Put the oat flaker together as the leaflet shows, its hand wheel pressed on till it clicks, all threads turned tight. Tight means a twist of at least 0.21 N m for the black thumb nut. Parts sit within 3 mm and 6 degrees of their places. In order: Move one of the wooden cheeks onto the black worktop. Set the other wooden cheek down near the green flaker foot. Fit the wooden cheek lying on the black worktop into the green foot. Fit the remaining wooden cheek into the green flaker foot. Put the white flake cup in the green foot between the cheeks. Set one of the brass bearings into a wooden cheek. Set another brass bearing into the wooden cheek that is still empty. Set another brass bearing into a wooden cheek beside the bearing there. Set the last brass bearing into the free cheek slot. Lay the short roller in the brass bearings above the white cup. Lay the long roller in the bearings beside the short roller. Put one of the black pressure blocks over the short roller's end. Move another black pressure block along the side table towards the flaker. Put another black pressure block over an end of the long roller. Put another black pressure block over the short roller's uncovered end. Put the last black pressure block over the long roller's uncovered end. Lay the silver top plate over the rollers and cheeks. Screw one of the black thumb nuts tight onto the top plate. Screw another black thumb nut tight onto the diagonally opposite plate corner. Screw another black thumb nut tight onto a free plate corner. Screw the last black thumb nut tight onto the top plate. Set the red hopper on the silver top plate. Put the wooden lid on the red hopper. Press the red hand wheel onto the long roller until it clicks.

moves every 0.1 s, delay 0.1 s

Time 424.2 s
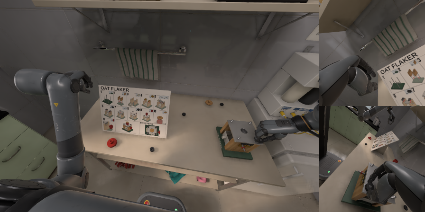C547 R623624311499600499406499533009t513527623i525560625m506544565r487541557e628577221 L416584355496594534511534407014t516469623i525438624m506438624r487460566e426619265

R500500501500503500500
R500500501500509500500
R501499501500513500500
R501499502500515500500
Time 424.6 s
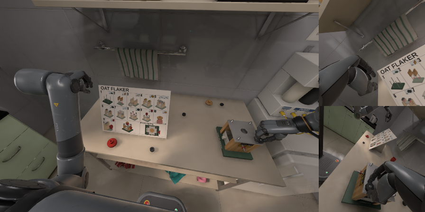C547 R623624311498600499410499543008t512527623i525560625m506544564r487542557e628577219 L416584355496594534511534407014t516469623i525438624m506438624r487460566e426619265

R501500502500515500500
R501499502501515500500
R501499502501515500500t515542480m500501500r500501499e499496486
R501499502500516500500
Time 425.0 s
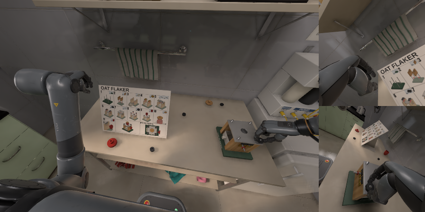C547 R623624311498600499421499561008t510528623i525560625m506544564r487542557e628576213 L416584355496594534511534407014t516469623i525438624m506438624r487460566e426619265

R501499502500515500500
R501499502501513499500t517542480
R501500502501511499500
R501500502500511500500
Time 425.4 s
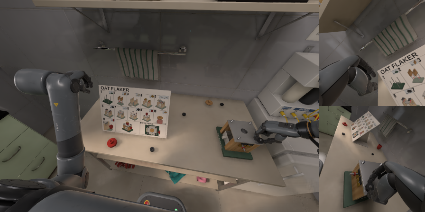C547 R624624311498600500435499576008t511527623i525560625m506545564r486543556e627575208 L416584355496594534511534407014t516469623i525438624m506438624r487460566e426619265

R502499501500511500500
R501499501500511500500
R501500501501509500500
R501499501501507500500t518542480
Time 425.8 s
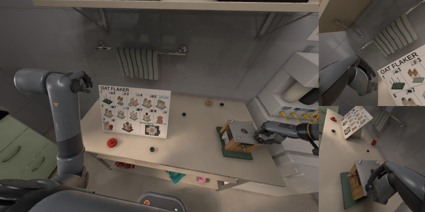C547 R624624311498600500445499583009t511527623i525560625m506545564r486543556e626575205 L416584355496594534511534407014t516469623i525438624m506438624r487460566e426619265

R501499501500505500500
R501500501500504499500
R501500501500504499500
R501499501500505500500
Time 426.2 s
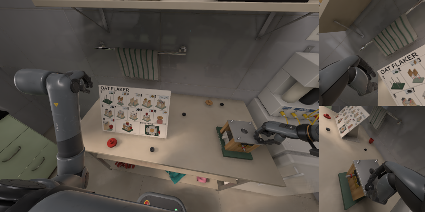C547 R624624311498600500449499586009t513527623i525560625m506545564r486543556e626575204 L416584355496594534511534407014t516469623i525438624m506438624r487460566e426619265

R501500501500505500500
R501500501500504500500t518543479i498460474
R501499501500504500500
R501500501500505500500
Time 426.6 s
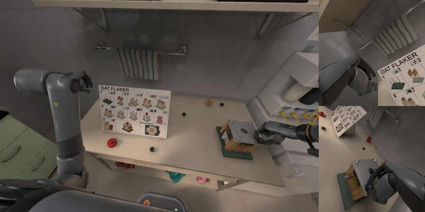C547 R624624311498600500454499589009t513527623i525560625m506545564r486543556e626575203 L416584355496594534511534407014t516469623i525438624m506438624r487460566e426619265

R501500500500505500500
R500499500500504500500
R500500500500504500500
R500500500500505500500
